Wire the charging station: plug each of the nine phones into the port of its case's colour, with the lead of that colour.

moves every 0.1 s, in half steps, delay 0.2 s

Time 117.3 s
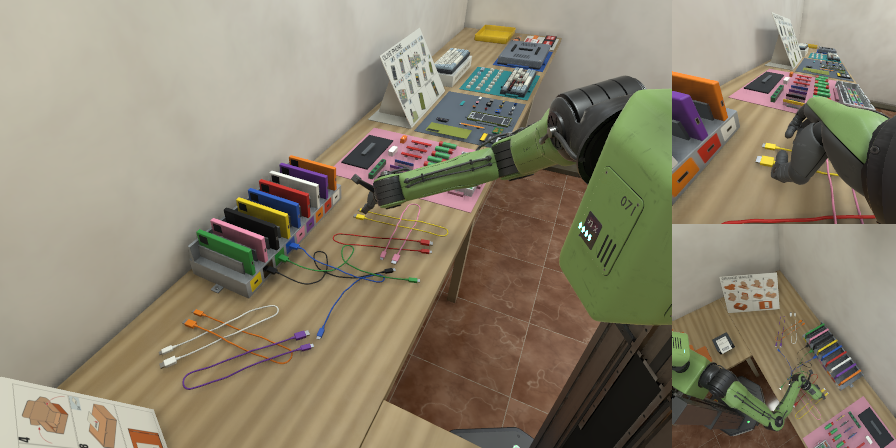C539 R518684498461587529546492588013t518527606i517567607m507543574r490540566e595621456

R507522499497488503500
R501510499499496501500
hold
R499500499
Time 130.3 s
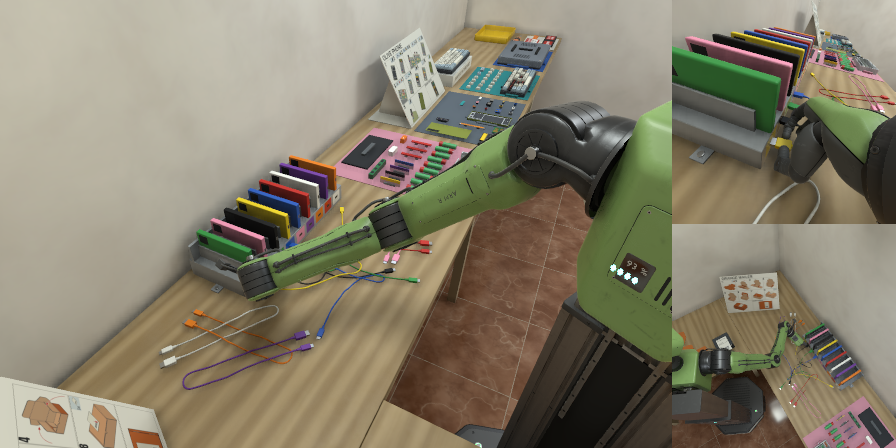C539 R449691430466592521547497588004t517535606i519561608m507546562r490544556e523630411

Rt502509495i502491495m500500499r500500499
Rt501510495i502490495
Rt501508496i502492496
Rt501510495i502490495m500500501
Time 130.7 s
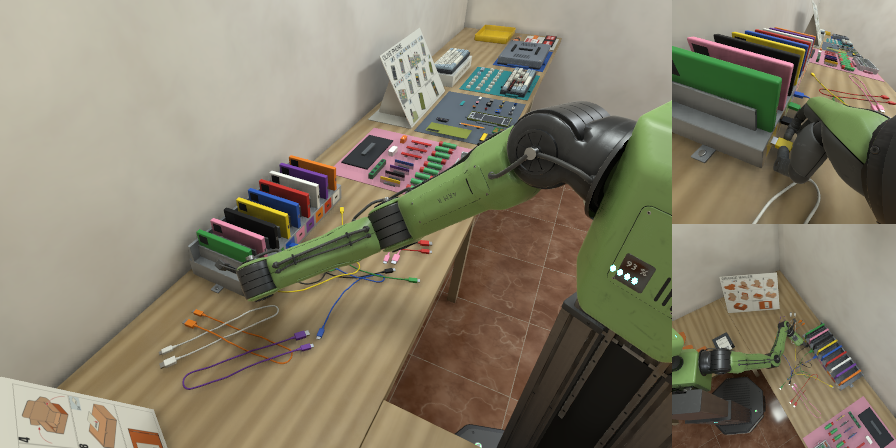C539 R449690429466592521547497588004t518534606i518561608m507546562r490544555e523630411

Rt501512494i502488494r500499501
R500500500t501514492i502487492
R502500498
R505500497t501509495i502491495m500500499r500501500
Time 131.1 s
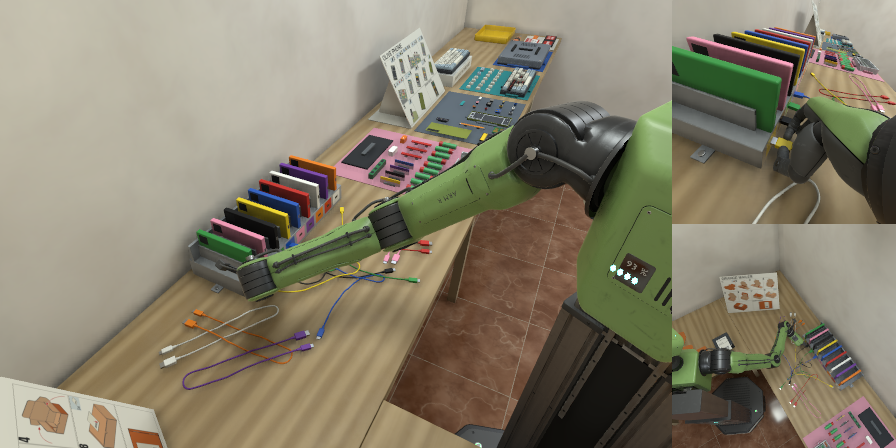C539 R449691430466592521547497588004t518534606i518561608m507546562r490543555e523630411

R505500497t501508496i502492496
R504498497
Rm500499501
R498498498
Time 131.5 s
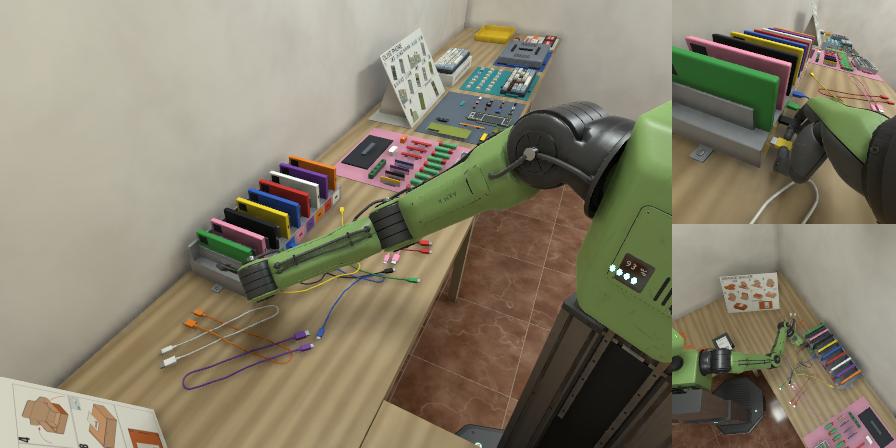C539 R450690429466592521547497588004t518534606i519561608m507546562r490544556e524630411

R496498501
R494498501
R495498503
Rt501509496i501491495r500499500
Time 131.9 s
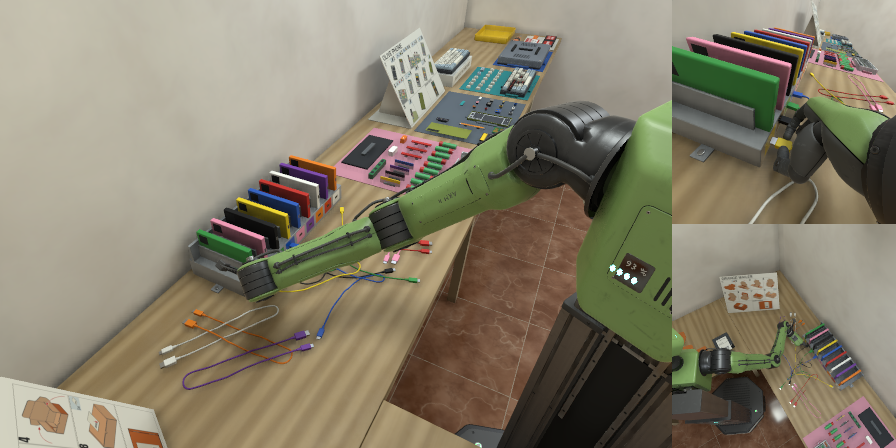C539 R449690429466592521547497588003t518534606i519561608m507545563r490544556e523630411

R495500503t501511495i501489494
Rt502513493i502487492
Rt503515492i503486492
Rt503516490i503484490
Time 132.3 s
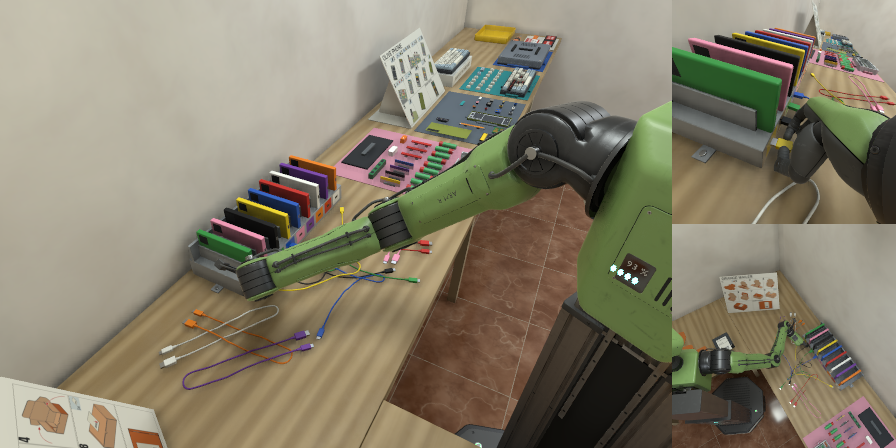C539 R449690429466592521547497588003t517534606i518561608m507545563r490543556e523630411

Rt504518490i503483489
Ri501482488
hold
Ri504483489
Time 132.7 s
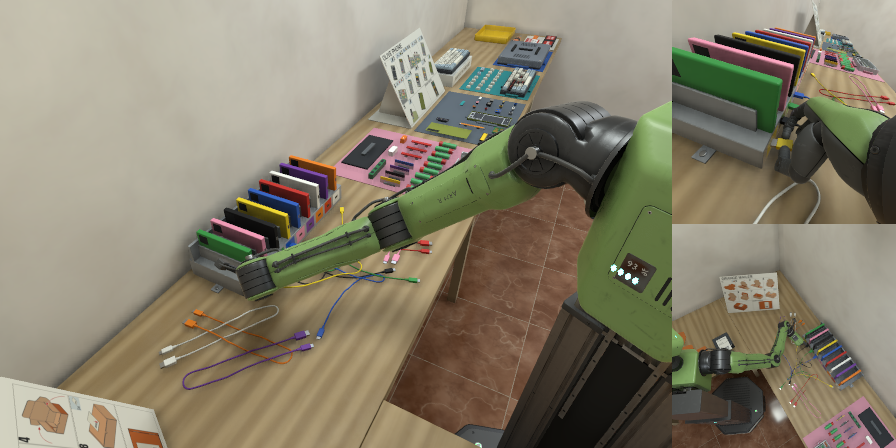C539 R449690429466592521547497588003t517535606i519561608m507545563r490543556e523629411

hold
hold
hold
R500500500
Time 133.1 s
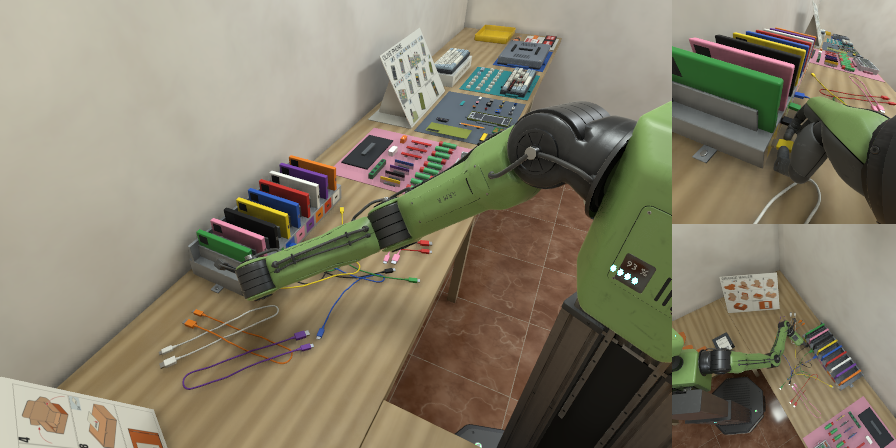C539 R449690429466592521547497588003t518534607i518561608m507545563r490543556e523629411

R502500500
R504500499
R506502499t502515491i503486491
R506502501t501510494i502490494m500501499r500501499
R505504503500500502500t500508496i501492496
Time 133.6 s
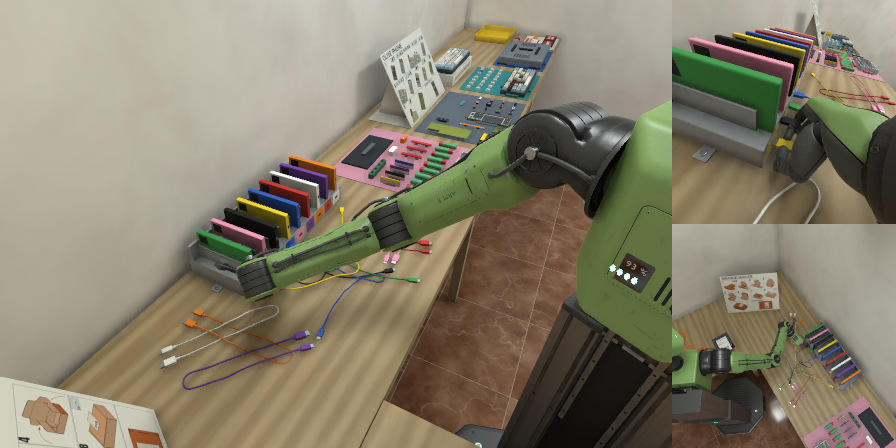C539 R449690429466592521547497588003t519534607i518561608m507545563r490543556e524630411

R501502506
R499502504500500500500r500500501
R496500503
R494500501
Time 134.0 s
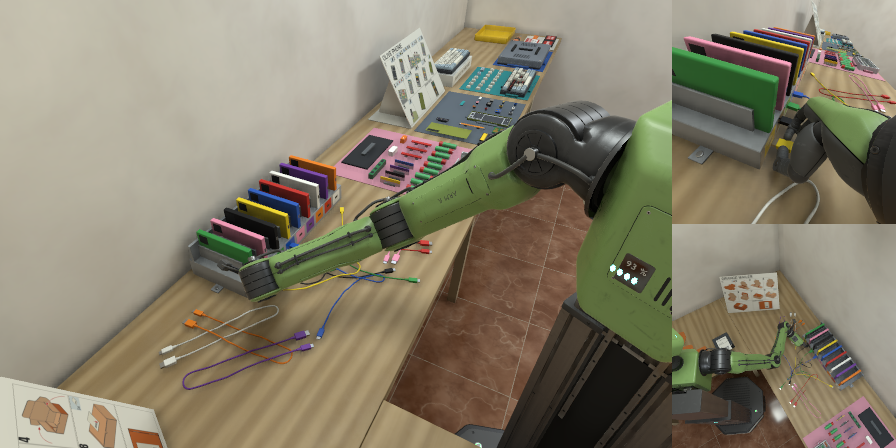C539 R450691430465591521547497588004t519534607i518561608m507546562r490544555e524630412

hold
R494498501t501510495i502490495m500499501
R495500503t502512493i503488493
Rt502514492i503486492
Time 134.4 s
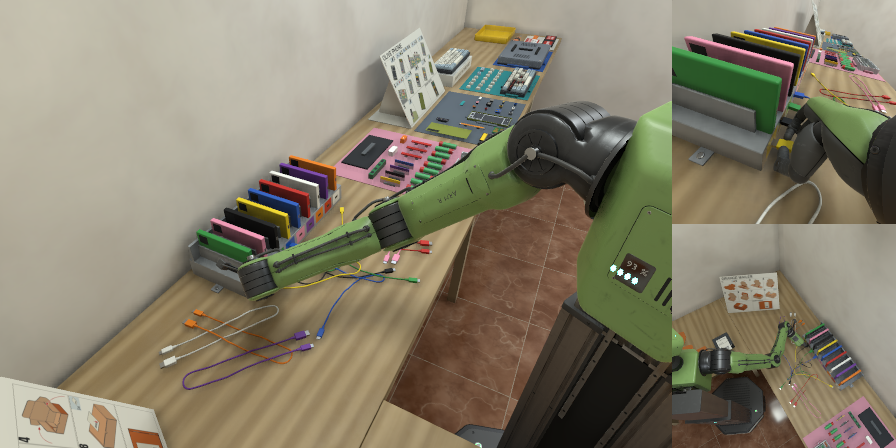C539 R449691430465591521547497588004t518534606i518561608m507545562r490544556e523630411

Rt502516491i503485491
Rt502517490i502483490
hold
hold
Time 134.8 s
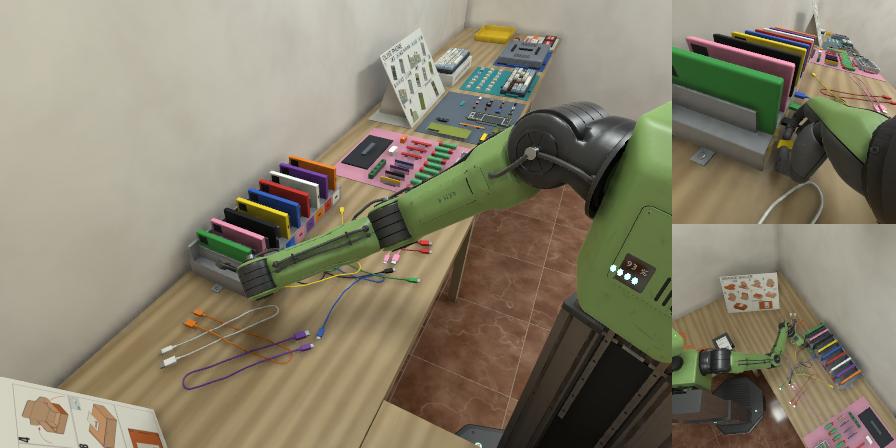C539 R449691431465591521547497588003t518534606i518561608m507545563r490544556e523629411

R496498501t502514492i503486492
R494498501500502500500t501511494i502489494
R493498504t501512493i502488493
R493498504t502515492i503485492
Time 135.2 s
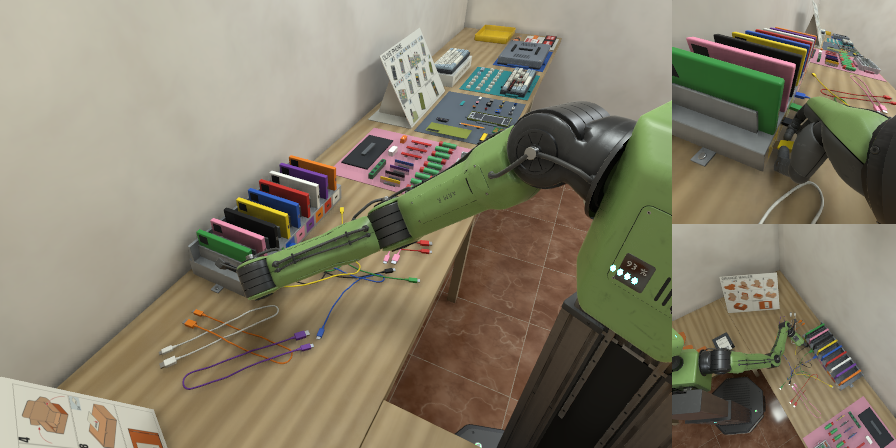C539 R448691431465591521547497588003t518535606i518561608m507545563r490544556e523629411

Rt502513493i503488493
Rt502515492i501486492
R498500500500500500500t502511494i499491495
Rt502512493i501489494
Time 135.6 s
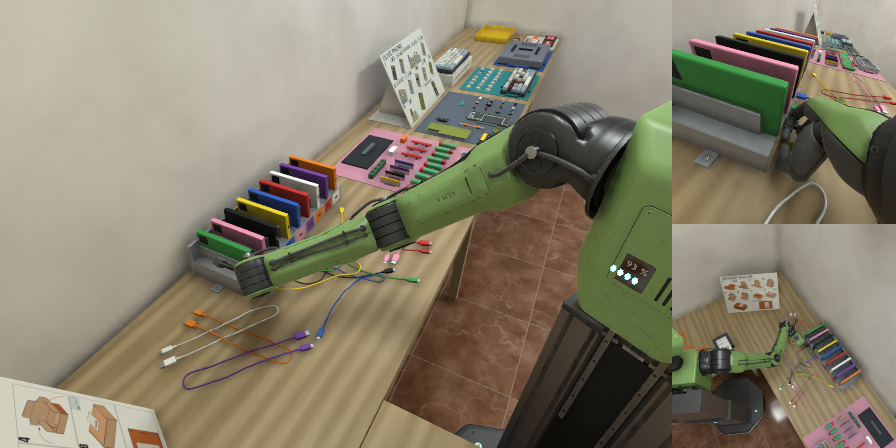C539 R447690431465591521548498588000t518542603i522553604m507545563r490544556e522629411

Rt500493504i499503504m500500502r500498502
Rt501500503i500499503m499499512r500496510
Rt500501502i500498502r500497510
R504498497t500501500i500499500m500500505r500499506
